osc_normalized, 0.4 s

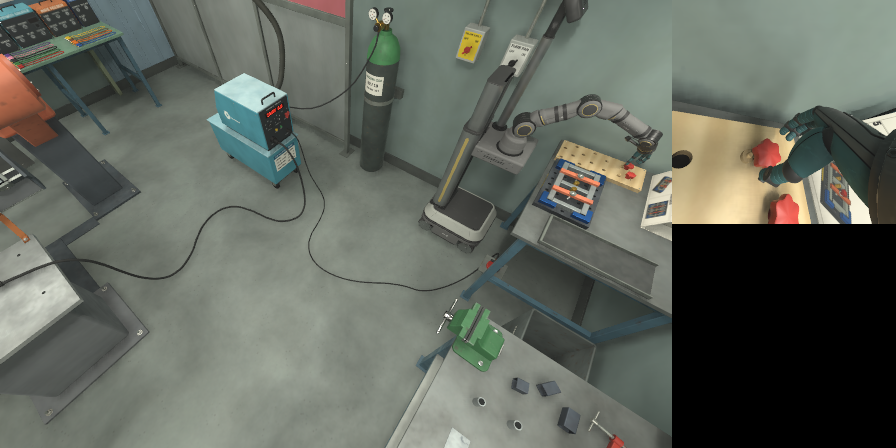R 618 205 248, 0 0 -100, 63 77 0, 54, tips 13 6 105, 18 72 106, 4 72 105. Base. Camera 87 -1642 1325, -36 43 -83, 78 62 -2

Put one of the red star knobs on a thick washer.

[-0.003, -0.004, -0.114, 0.000, 0.000, 0.000, -0.10, -0.001, 0.024, -0.002, 0.000, -0.039, 0.000, 0.000, -0.047, -0.001, 0.000, 0.000, 0.000]
